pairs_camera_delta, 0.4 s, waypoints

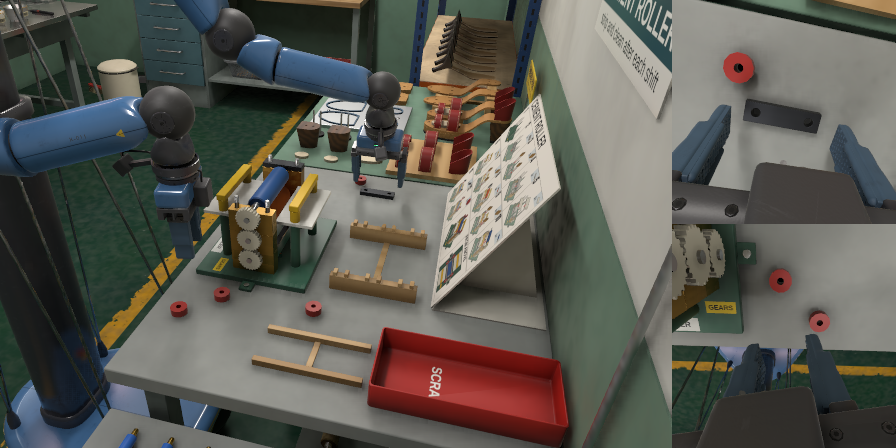R -240 30 888, -1 83 55, -3 55 -83, 39. L 98 -107 1247, 2 72 70, 97 15 -19, 92. Base. Camera 1467, 3 -84 -54

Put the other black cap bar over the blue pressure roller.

R: position x=-20 y=+76 z=-3 rotation rx=-0.6 ry=-15.1 rz=-8.6 | L: position x=+0 y=+0 z=+0 | base forward=+0 left=+0 turn_left=+0.0
